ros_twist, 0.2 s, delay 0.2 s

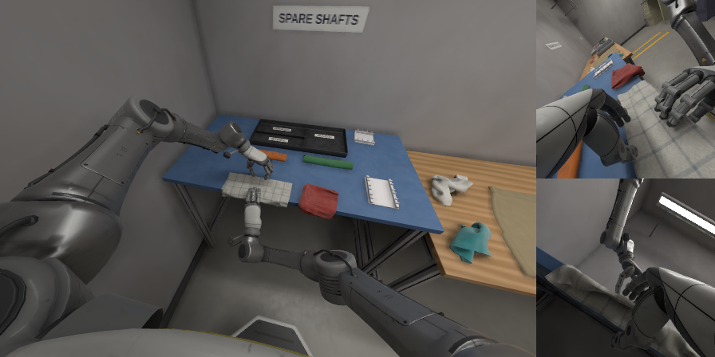R 608 190 -18, 93 13 -34, 34 5 94, 71, tips 11 7 134, 25 94 135, 6 95 135, -11 95 131. L 706 180 39, 0 -4 -100, 0 100 -4, 44, tips 14 -21 134, 25 -81 135, 6 -81 135, -11 -81 132. Base. Head 12 46. Camera 136 19 634, 68 14 -72, 21 -98 0

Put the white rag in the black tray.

right_twist: {linear: {x: 0.009, y: 0.002, z: 0.026}, angular: {x: 0.00, y: 0.00, z: 0.00}}
right_gripper: {position: 0.071}
right_thumb: {thumb_x: 0.000, thumb_y: 0.000, thumb_z: 0.000}
right_index: {index_x: 0.000, index_y: 0.000, index_z: 0.000}
right_middle: {middle_x: 0.000, middle_y: 0.000, middle_z: 0.000}
right_ring: {ring_x: 0.000, ring_y: 0.000, ring_z: 0.000}
left_twist: {linear: {x: -0.001, y: 0.000, z: -0.025}, angular: {x: 0.00, y: 0.00, z: 0.00}}
left_gripper: {position: 0.043}
left_thumb: {thumb_x: 0.000, thumb_y: 0.000, thumb_z: 0.000}
left_index: {index_x: 0.000, index_y: 0.000, index_z: 0.000}
left_middle: {middle_x: 0.000, middle_y: 0.000, middle_z: 0.000}
left_ring: {ring_x: 0.000, ring_y: 0.000, ring_z: 0.000}
cmd_vel: {linear: {x: 0.000, y: 0.000}, angular: {z: 0.00}}
head: {pan: 0.00, tilt: 0.00}
